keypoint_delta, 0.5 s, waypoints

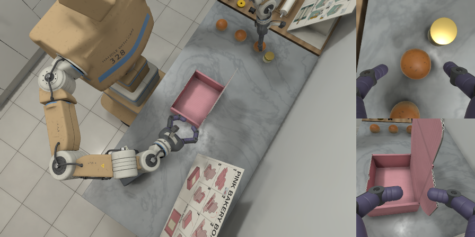R 45 837 145, 61 51 61, 74 -8 -67, 29, tips 0 -24 130, 0 22 130. L 404 995 570, 32 94 -11, -32 0 -95, 76, tips 0 46 146, 0 -46 147. Base. Camera 1068, 0 98 19, 100 0 0

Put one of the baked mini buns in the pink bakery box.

R555495484483443537498428546t500500500i500500500 L501501500502500504499500495t500500500i500500500 B500500500
